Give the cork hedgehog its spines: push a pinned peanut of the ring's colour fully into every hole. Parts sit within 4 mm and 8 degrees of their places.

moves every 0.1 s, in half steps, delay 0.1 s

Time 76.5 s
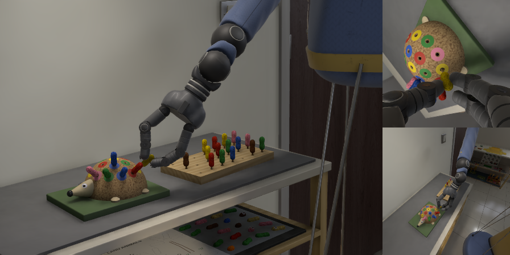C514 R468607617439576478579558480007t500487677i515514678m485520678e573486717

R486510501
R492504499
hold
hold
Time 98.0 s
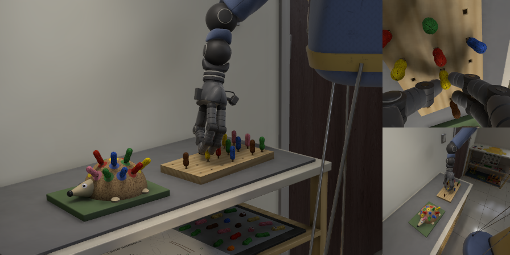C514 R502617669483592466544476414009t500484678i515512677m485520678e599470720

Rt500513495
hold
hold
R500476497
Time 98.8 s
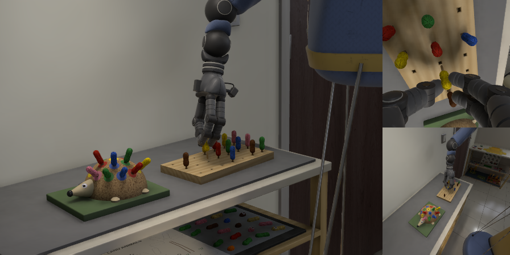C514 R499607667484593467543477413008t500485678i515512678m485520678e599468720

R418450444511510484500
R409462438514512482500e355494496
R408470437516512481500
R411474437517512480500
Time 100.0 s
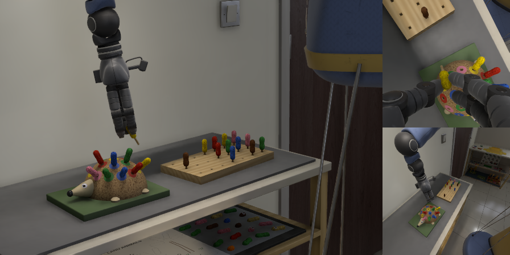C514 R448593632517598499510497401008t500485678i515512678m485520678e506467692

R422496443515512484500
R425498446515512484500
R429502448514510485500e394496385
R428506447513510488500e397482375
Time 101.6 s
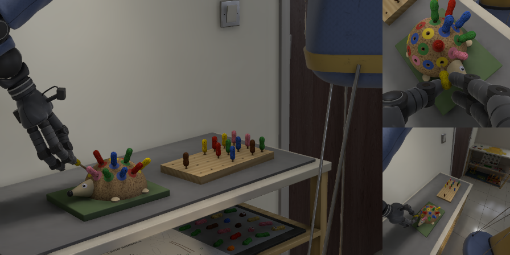C514 R418604610542590513494517402008t500485677i515512678m485520678e463463637

R514510495501498502500
R515512496
R514510499
R515510504
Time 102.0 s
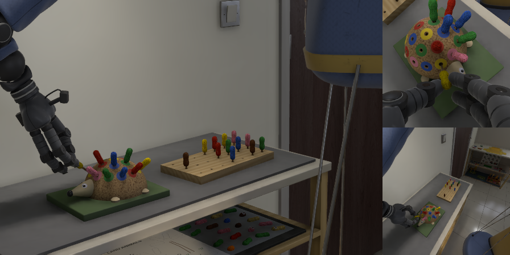C514 R421607610541590514494518402008t500485677i515512678m485520678e463464639

R516512505
R519514506
R522514506
R516510505
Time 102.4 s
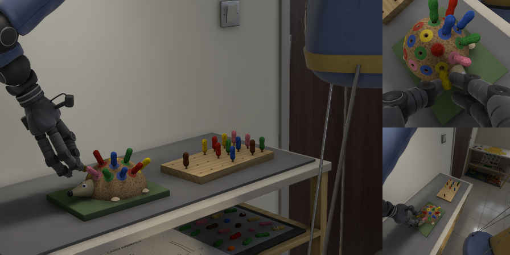C514 R423609611541590514494518402008t500486677i515512678m485520678e464466641

hold
hold
R503500498t500500499i500495498
Rt500500499i500498500
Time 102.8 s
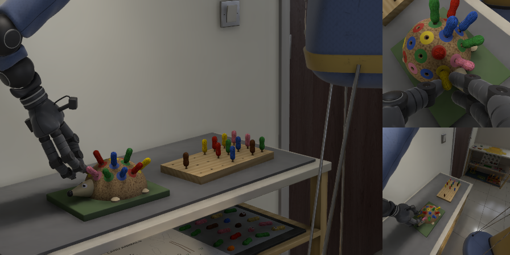C514 R424610611541590514494518402008t500486677i515513678m485520678e465466641

R503498498t500499500i500501500m500501500
R499494496t500499500i500502500m500503500
R486482491t500498500i500503500m500504500
R476464485t500497500i500503500m500504500
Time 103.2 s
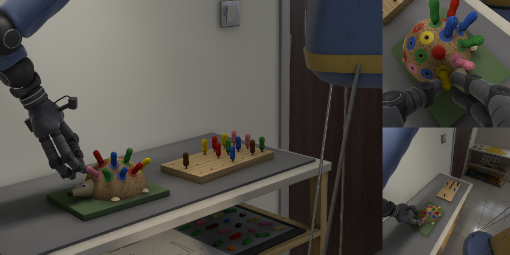C514 R423609611541590514494518402013t500483677i515515678m485522678e464465641

R488440491500502503500i500503500m500501500
R513428508498502507500t500496500i500503500m500498500e520438540
R550432530497502512500m500496500e547426587
R580446543494504515500e571440612
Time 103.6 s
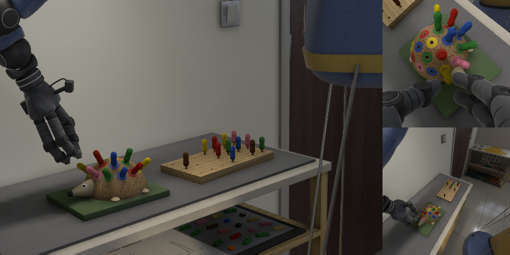C514 R425596612537592512493516402018t500479677i515518678m485522678e469453649

R594464549492504516500i500501500
R592472549493504518500
R592480549492506519500
R593488548492506519500
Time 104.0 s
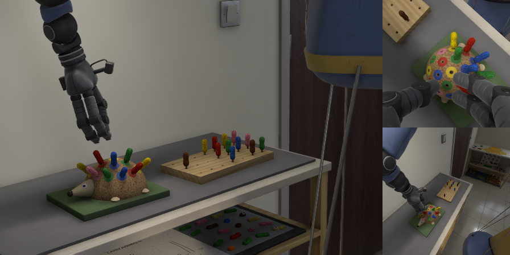C514 R443591623524597507488510401018t500478677i515519678m485520678e489446676

R592490546492504519500e621494609
R591494545491504522500e626496598
R587496543491506522500
R585500544493506520500
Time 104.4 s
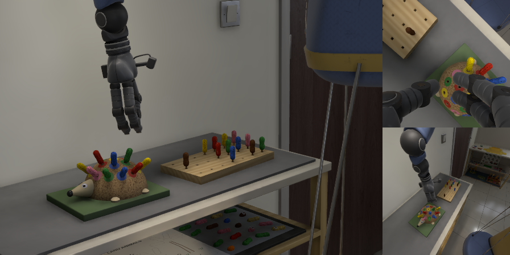C514 R462590633509600500483502401018t500478677i515519678m485520678e516445698

R584502542492504519500
R580506540492504519500
R576506538492504519500
R575508537493504518500e658526551
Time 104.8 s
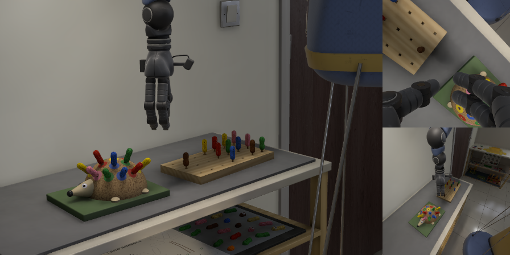C514 R478591643495600494481494402018t500478677i515519678m485520678e546450713

R575510537493504518500e657528540
R574510535493504518500e663532531
R572510536493504518500e670536523
R572514536495504516500
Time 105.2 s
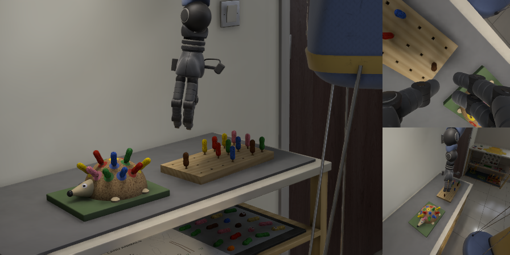C514 R493594651482598490479486403018t500478677i515519678m485520678e579456720

R572518536495504516500
R575526537494504515500
R576526538494504515500
R575532537495502514500
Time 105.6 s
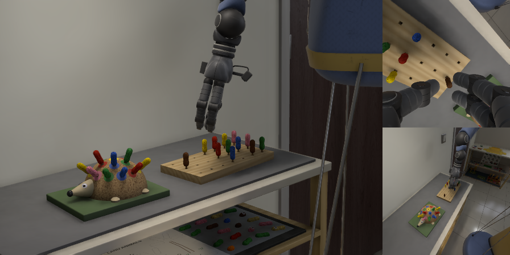C514 R510600661471595486478479405018t500478677i515519678m485520678e613463719

R569538536495502514500
R552540526497502510500
R532538516499502506500
R516528505
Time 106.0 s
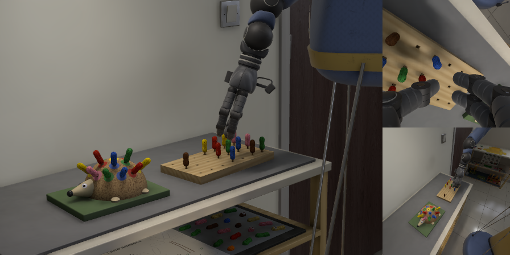C514 R519607666465593485479476405018t500478677i515519678m485520678e630466715

hold
hold
hold
hold
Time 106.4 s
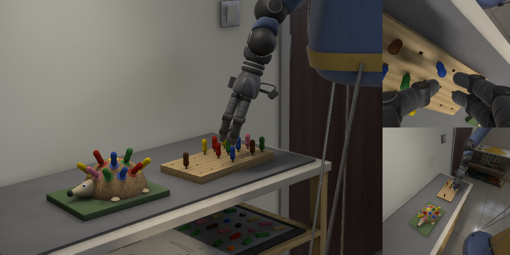C514 R519609666465593485478476405018t500478677i515519678m485520678e631466715

hold
R500512500498500501500
R500526503
R498534501
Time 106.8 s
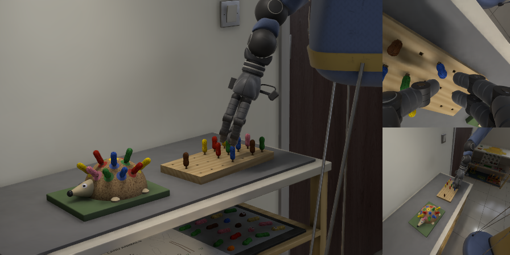C514 R519613667465592484479476405018t500478677i515519678m485520678e629466716

R500534497
R502522496
hold
hold
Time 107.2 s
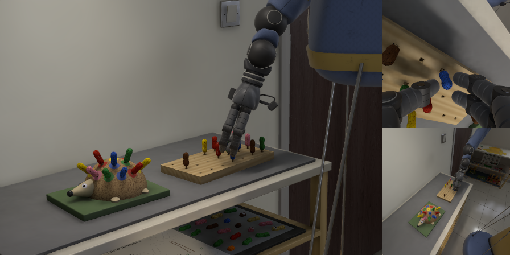C514 R519617667465592484479476405018t500478677i515519678m485520678e624466717

hold
hold
hold
Rt500508499i500489498
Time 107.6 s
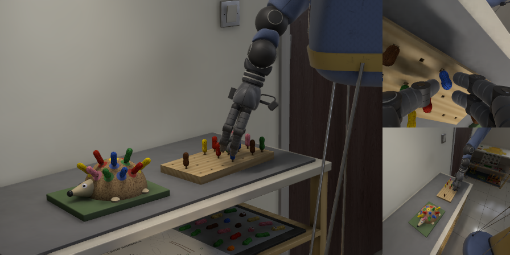C514 R519617667465592484479476405018t500478677i515519678m485520678e624466717

hold
Ri500489498
Rt500504500i500489497
Rt500506499i500488496
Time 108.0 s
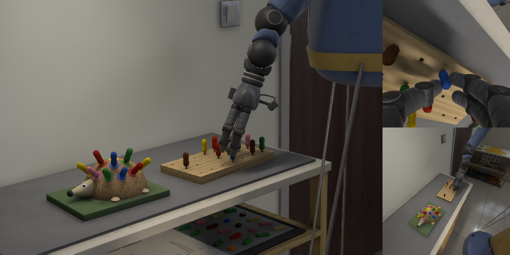C514 R519617667465592484479476405010t500483677i515512677m485520678e624466717

Rt500509498i500487495
Rt500512497i500486493
Rt500514495
Rt500515494
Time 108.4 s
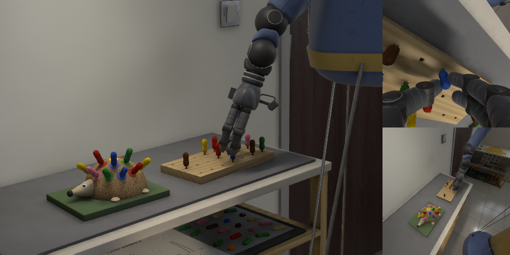C514 R519617667465592484479476405008t500485678i515512677m485520678e624466717

hold
hold
R500476497
R496452495
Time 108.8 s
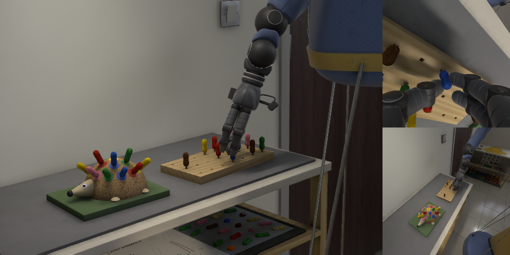C514 R519616667465592484479476405008t500486677i515513677m485520678e625466717

R472438486499502496500
R443438478500502490500
R413448467501502484500e391498524
R402460463500502480500e362502526
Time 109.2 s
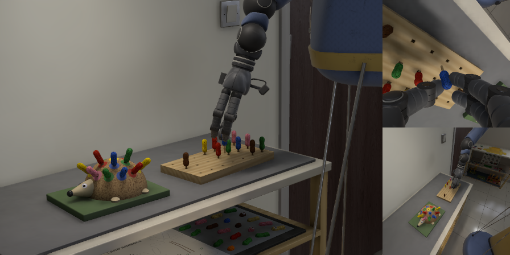C514 R509604663469594485476477406008t500486677i515513677m485520678e616465718

R401470461500504477500e340502520
R402472463500504477500e333496510
R405476463500504477500e330492500
R410478463500504477500e332488489
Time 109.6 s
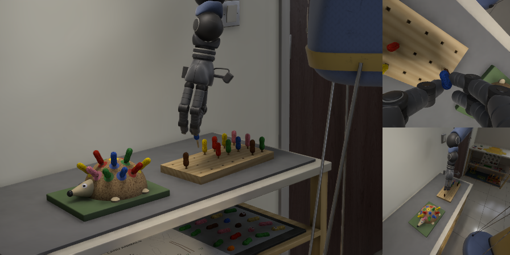C514 R489599655484598485470480407008t500486677i515513677m485520678e582465721

R411482464502504476500
R409486465501504474500
R409490465501504474500
R407490462501504474500
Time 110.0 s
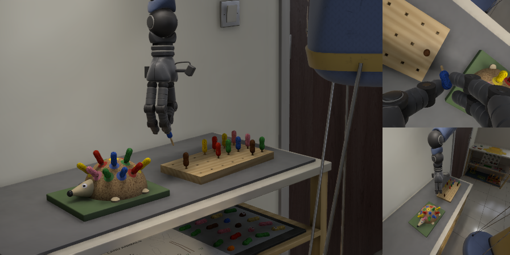C514 R470596648501599485464486408008t500486677i515513677m485520678e549462714

R404492462502504473500e339494438
R403494460502504473500e341496427
R400496460501504474500e347504419
R403498460499504476500e360508413
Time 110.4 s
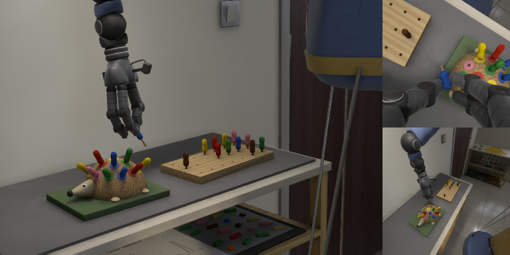C514 R447595639522596484459495409008t500486677i515513677m485520678e516461699

R406504461500504477500
R406504461502504479500
R407508459503504480500
R414514459502504483500e385516379
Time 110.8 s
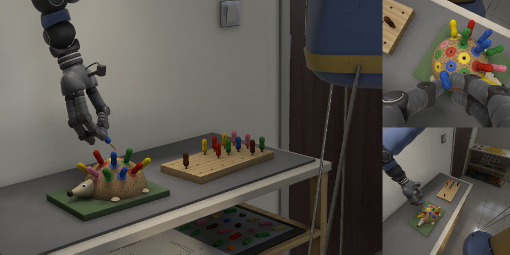C514 R430597632536592484456501410008t500486677i515513677m485520678e490465678

R420516460502502486500e394508372
R438520467501502492500e413508390
R464526472502500496500e442512419
R488522484502500499500e467512452
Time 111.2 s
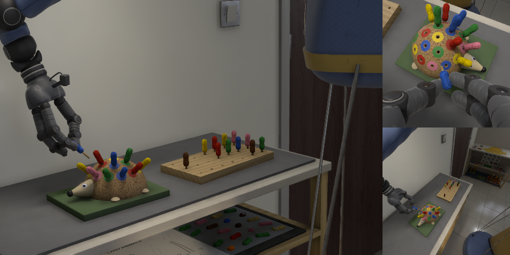C514 R417603625543589484456505411008t500486677i515513677m485520678e473466656

R500510493e485506476
Re493506490
R503498498
hold
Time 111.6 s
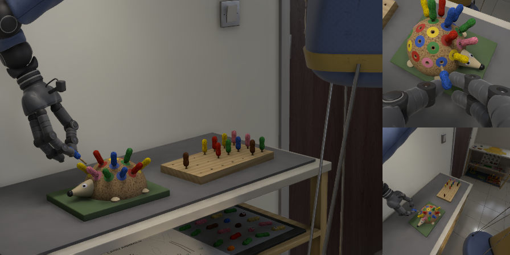C514 R417603624543589484456505411008t500486677i515513677m485520678e472466655

R505502494
R511508492502500499500
R517514492
R516512495
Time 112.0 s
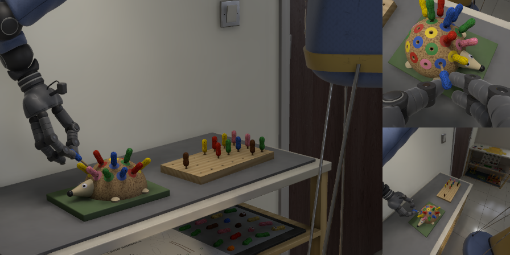C514 R418605623543589484456506411008t500486677i515513677m485520678e472468655

R515510496
R516510495
R519512496
R524516495
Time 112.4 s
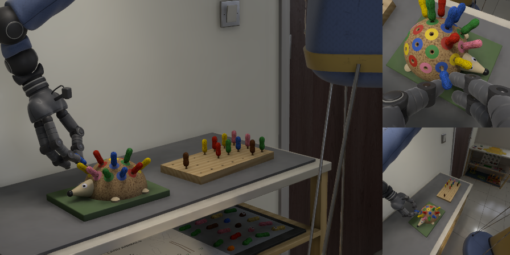C514 R421608623543589484455506411007t500486677i515513677m485520678e474469657

R519514496
R512506496
R508500497
hold
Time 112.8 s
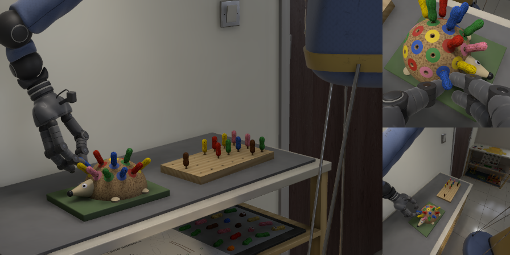C514 R423610623543589484455506411007t500487677i515513677m485520678e475470658

hold
R505500496t500499500i500496499
Rt500499500i500499500
R503498498t500499500i500501500m500502500
R500494497t500498500i500503500m500503500
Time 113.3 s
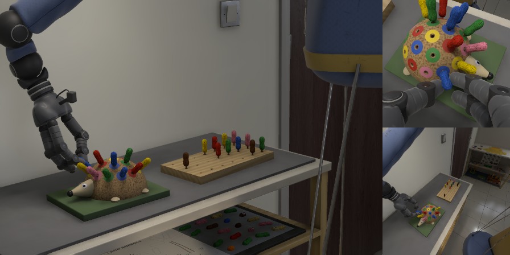C514 R423610623543589484455506411010t500485677i515514677m485520678e475470658

R484480499t500497500i500504500m500505500
R475466504501500502500m500502500
R494454525502498506500t500497500m500499500
R530454547500496510500t500496499m500496500e543452560
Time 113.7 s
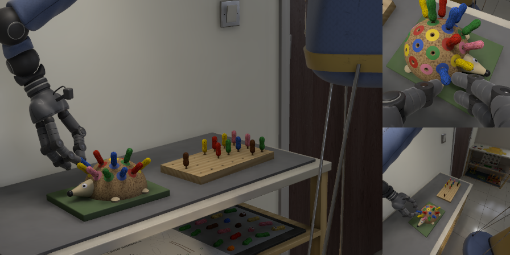C514 R420606624543589484456506411016t500482677i515518678m485523678e475466659

R563460565498494517500i500501500e572442596
R582472566497492520500e593450608
R587482563497492522500e607464610
R589492559498492524500
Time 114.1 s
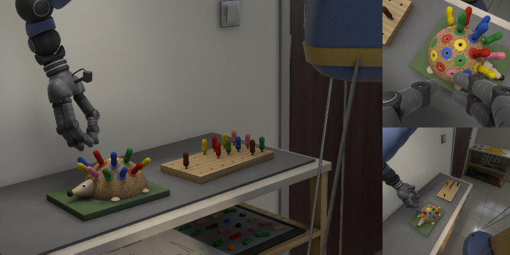C514 R435600639530594485461498408018t500478676i515519678m485520678e494455682

R582486556498490527500
R586494555498490527500t500501500
R585496554498490527500
R585498554496490528500e645498577
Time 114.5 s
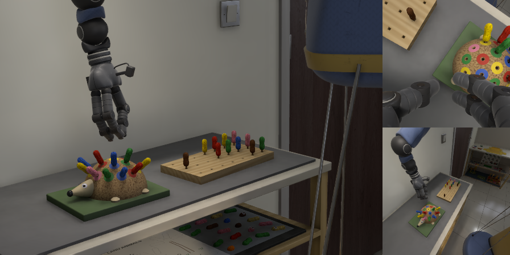C514 R449598650515598486467491406018t500479676i515519678m485520678e522452702

R586502551496490528500
R583504551498490527500
R583504551498490527500
R583508551498490527500
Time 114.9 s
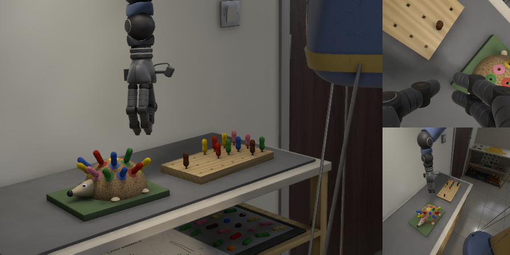C514 R466599662496599484477484404017t500479676i515519678m485520678e554453716

R584510552496490525500e666522531
R584512552498490524500
R585516554498492524500
R587520553497492522500
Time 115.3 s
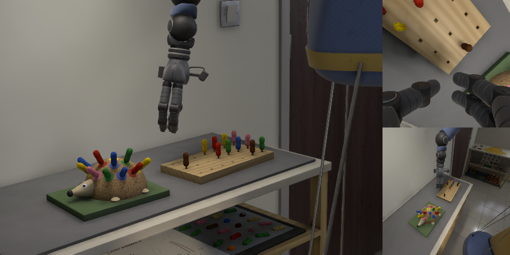C514 R483602673480596482487479403017t500479676i515519678m485520678e589459721

R582522549497494520500e647534490
R566522541499494516500e614530485
R551524532e573522488
R532520519501498504500
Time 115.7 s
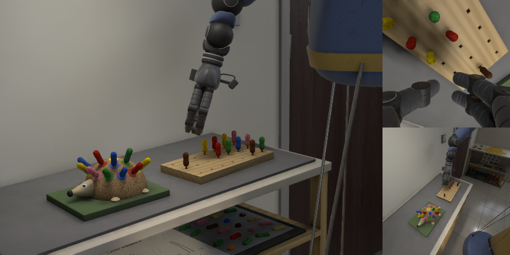C514 R498607684469593479495476403017t500479676i515519678m485520678e613464719

R513510508500500503500
hold
hold
hold
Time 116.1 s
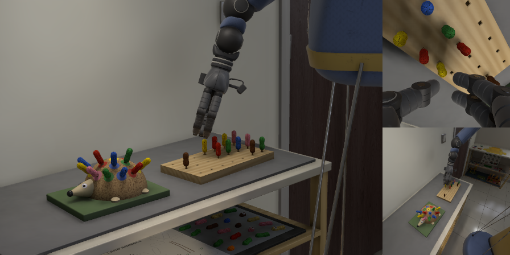C514 R501609686467592479495476403017t500479676i515519678m485520678e615465719

hold
R500512497500500497500
R499526498
R499534498e477512502
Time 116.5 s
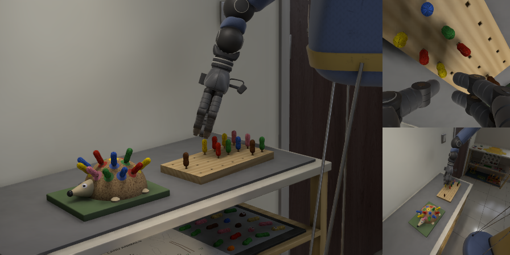C514 R501612686469593479495476403017t500479676i515519678m485520678e612465719

R500532500
R503520498
hold
R502496499
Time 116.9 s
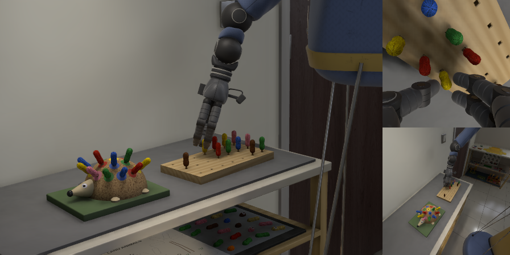C514 R501617686469593479495476403017t500479676i515519678m485520678e610467719

hold
Rt500507500i500491499
Ri500490498
Ri500490498
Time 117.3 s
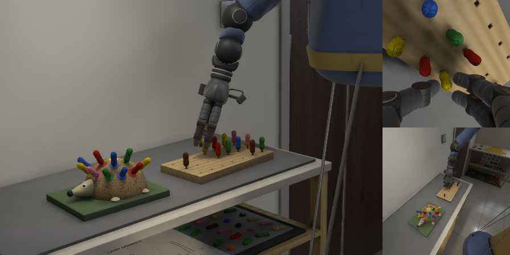C514 R501617686469593479495476403011t500483677i515514677m485520678e610467719

Rt500504500i500489497
Rt500505499i500489497
Rt500507498i500488496
Rt500510497i500487495
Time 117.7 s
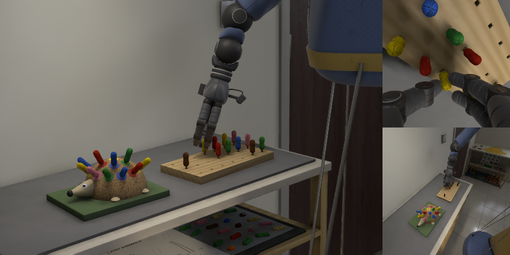C514 R500617686469593479495476403010t500483678i515512677m485520678e610467719

Rt500512496i500486493
Rt500514495
hold
hold
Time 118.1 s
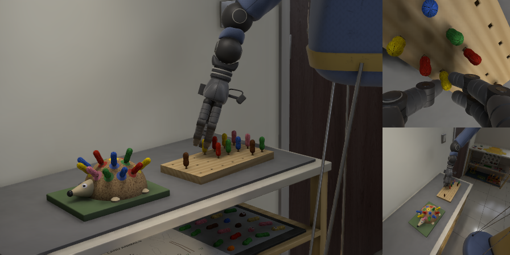C514 R500617686469593479495476403008t500486677i515512677m485520678e610467719

R500476497
R498454494500502500500
R484438475500506500500
R465436454502512499500
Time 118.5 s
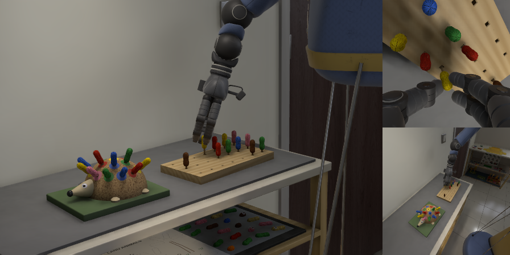C514 R500611685468593479494476403008t500486677i515513677m485520678e613466719

R448444437502520499500
R438454427502526499500
R435464419500530500500
R435468419501532502500e418500507
